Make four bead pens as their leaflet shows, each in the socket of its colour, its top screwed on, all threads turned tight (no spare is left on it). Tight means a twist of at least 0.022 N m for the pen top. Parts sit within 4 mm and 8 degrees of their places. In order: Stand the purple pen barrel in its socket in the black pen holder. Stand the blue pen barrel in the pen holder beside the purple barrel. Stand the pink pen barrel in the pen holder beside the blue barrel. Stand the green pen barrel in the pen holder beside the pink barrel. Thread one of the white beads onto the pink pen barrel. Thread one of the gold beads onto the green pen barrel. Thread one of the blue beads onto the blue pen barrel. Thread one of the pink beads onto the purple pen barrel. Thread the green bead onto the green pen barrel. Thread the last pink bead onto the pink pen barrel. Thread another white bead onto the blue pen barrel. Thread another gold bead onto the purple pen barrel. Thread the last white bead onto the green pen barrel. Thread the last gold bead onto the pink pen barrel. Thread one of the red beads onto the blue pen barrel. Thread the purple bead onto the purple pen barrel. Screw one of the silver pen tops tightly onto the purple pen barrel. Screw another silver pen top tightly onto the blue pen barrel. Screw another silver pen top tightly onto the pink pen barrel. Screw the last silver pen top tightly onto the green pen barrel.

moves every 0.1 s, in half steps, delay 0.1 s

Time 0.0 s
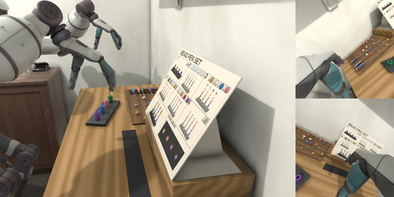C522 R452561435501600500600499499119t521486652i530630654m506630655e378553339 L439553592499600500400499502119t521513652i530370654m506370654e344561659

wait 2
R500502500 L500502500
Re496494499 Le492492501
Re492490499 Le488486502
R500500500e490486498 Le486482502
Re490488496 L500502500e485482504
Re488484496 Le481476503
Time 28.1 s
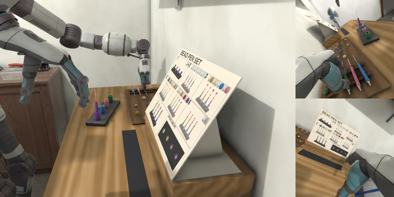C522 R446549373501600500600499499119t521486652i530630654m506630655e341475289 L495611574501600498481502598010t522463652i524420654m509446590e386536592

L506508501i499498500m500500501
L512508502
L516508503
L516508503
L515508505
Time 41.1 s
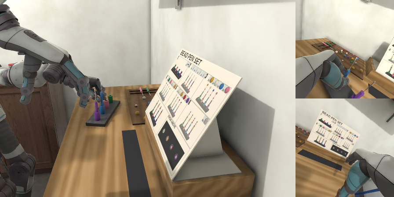C522 R446549373501600500600499499119t521486652i530630654m506630655e341475289 L444598494560559446435496424000t522456653i524427655m509445581e285577539

hold
hold
L500510500
L500520500
L500526500
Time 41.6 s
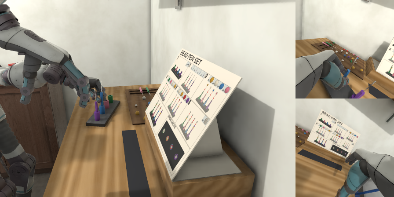C522 R446549373501600500600499499119t521486652i530630654m506630655e341475289 L444600494560559446435496424000t522456653i524428655m509445581e285578539

L500524500
L500514500
L500506502
hold
hold
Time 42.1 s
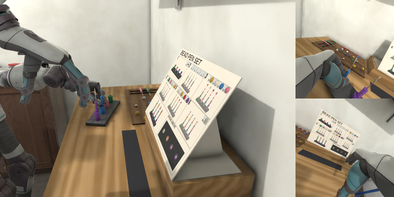C522 R446549373501600500600499499119t521486652i530630654m506630655e341475289 L444603494560559446435496424000t522456653i524428655m509445581e284577538

Lt500497499i500503499
L500500500502502500500t500499500i500501500
L500500500500500500500t500501500i500499500
L502502500498498502500
Lt500501500i500499500
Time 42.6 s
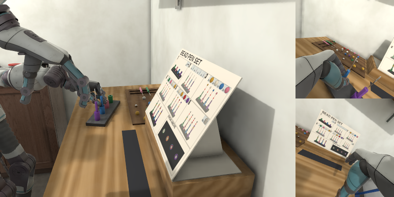C522 R446549373501600500600499499119t521486652i530630654m506630655e341475289 L444603494560559445435496424002t522458653i524427655m509445581e284578537

L500500500500500500500t500501500i500499500
Lt500503500i499497500
Lt500507500i499493500m500500503
Lt500507500i499492500m500501506
Lm500500505
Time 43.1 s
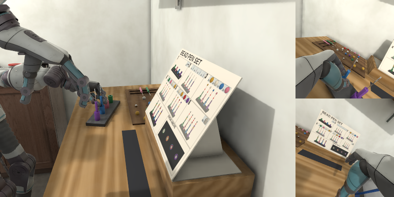C522 R446549373501600500600499499119t521486652i530630654m506630655e341475289 L444603494560559445435496424011t522464653i523421655m509445585e284578537

Lm499498504
Lt500501500m499500503
Lm500500503
hold
Lm500500503
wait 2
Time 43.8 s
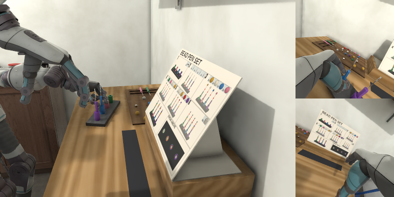C522 R446549373501600500600499499119t521486652i530630654m506630655e341475289 L444603494560559445435496424014t521466653i523418655m509445592e284578537

L484480514e488490522
L469456527502502500500m500500501e476478547
L458434534507504505500e480472570
L456418531512508512500
L457412529520514524500
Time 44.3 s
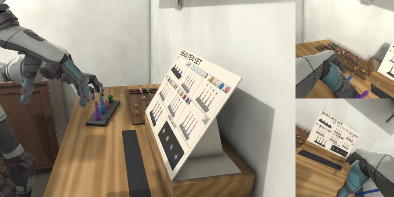C522 R446549373501600500600499499119t521486652i530630654m506630655e341475289 L436591500556564447433497426014t521466653i523418655m509445593e281572550

L471408530529522531500e581478625
L505438543537526534500e630480633
L540476563541526535500e656476623
L565504575539524533500e653470604
L576516579538522529500
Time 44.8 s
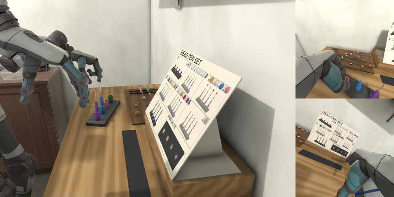C522 R446549373501600500600499499119t521486652i530630654m506630655e341475289 L438580514526589463420498440014t521466653i523418655m509445593e310566580

L576524579536522526500
L576524577537520524500
L575524575537520520500
L575528575538520518500
L575528575540520517500
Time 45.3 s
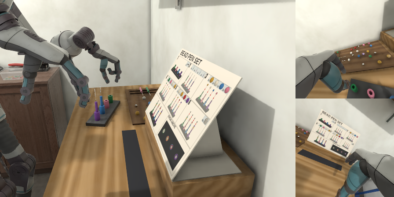C522 R446549373501600500600499499119t521486652i530630654m506630655e341475289 L457588536501600492411498455014t521466653i523418655m509445593e338557592

L573528575540520517500
L571528573540520515500e575468514
L571530573540520513500e567470511
L571530573539520510500e560474504
L571532573539520508500e555480499
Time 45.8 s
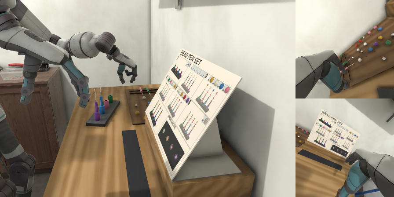C522 R446549373501600500600499499119t521486652i530630654m506630655e341475289 L475596557489595529404498472014t521466653i523418655m509445593e358549595

L569534572539520506500
L564540567539518507500
L547544546528514503500
L526548525516510499500
L507536507
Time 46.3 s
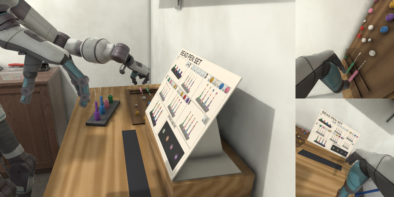C522 R446549373501600500600499499119t521486652i530630654m506630655e341475289 L489606573490582556401499485014t521466653i523418655m509445593e368548593

hold
hold
hold
hold
hold
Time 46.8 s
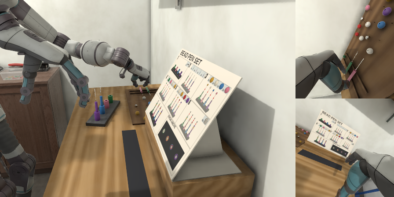C522 R446549373501600500600499499119t521486652i530630654m506630655e341475289 L489608573492582556401500485014t521466653i523418655m509445593e367548593

L502518500
L502534502500498502500
L500540502
L502530498
L500518498
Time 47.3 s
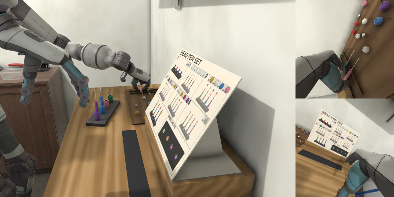C522 R446549373501600500600499499119t521486652i530630654m506630655e341475289 L490615573490582556401499484014t521466653i523418655m509445593e367551590

hold
hold
hold
Lt500499500i500502500
Lt500495500i501505500
hold
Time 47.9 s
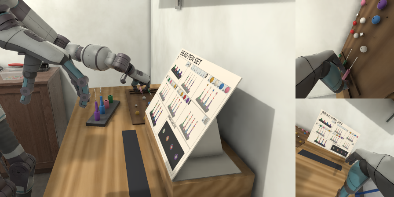C522 R446549373501600500600499499119t521486652i530630654m506630655e341475289 L490615573490582556401499485013t522466653i523419655m509445593e367551590

Lt500496500i501505500
Lt500496500i500505500
Lt500496500i500505500
Lt499496500i500505500
Lt500496500i501505500
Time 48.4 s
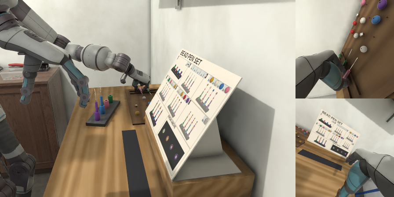C522 R446549373501600500600499499119t521486652i530630654m506630655e341475289 L490615573491582556401499485002t522459653i524427655m509445593e367551590

Lt500500499i500501500
Lt501496498i501505498m500500499
Lt501491497i501509496m500501496
Lt501489497i502511496
Lt501491498i501508498m500500496
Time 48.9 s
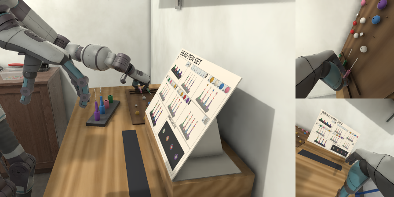C522 R446549373501600500600499499119t521486652i530630654m506630655e341475289 L490615573491582556401499485000t522458653i524430654m509446590e367551590

Lt501495499i501504499m500500496
Lt500496499i500503499m500500496
Lm500500496
Lm500500496
L500496500
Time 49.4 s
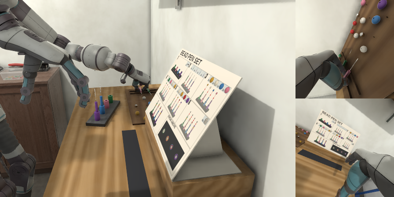C522 R446549373501600500600499499119t521486652i530630654m506630655e341475289 L490615573491582556401499485000t522458653i524429655m509446584e367551590

L498472500e502486512
L494448497494498499500
L482434487479490494500t501495499i501504499m500499499
L464444474463482494500t501494498i501506498m500499498
L453456468451478490500t501493498i501507498m500499498
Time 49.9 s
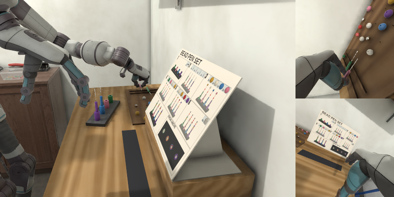C522 R446549373500600500600500499119t521486652i530630654m506630655e341475289 L487605570490587547402500480000t522457653i524429655m509445582e363548595

L449470463445476487500t501492498i501508498m500499498
L445480463446474485500t501491497i501509497
L445480463446474483500t501489497i502510497m500500499e420510515
L445482463447474479500e409512511
L444484460447474477500m500500499
